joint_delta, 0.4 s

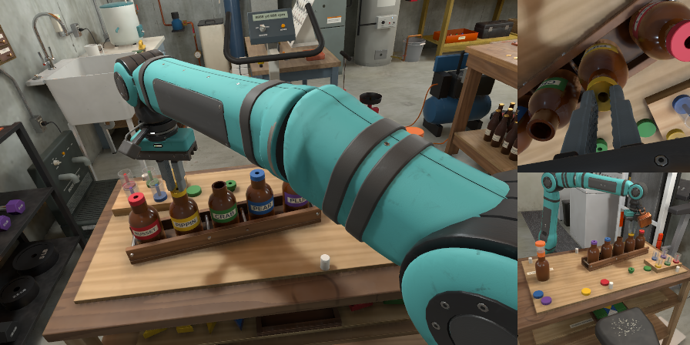R joints -50 4 88 0 88 51, 473 490 170, 0 0 -100, 1 100 0, 14. Camera -32 201 553, 81 18 -56, 15 -98 -8

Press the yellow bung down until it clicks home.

R507503478501520488499
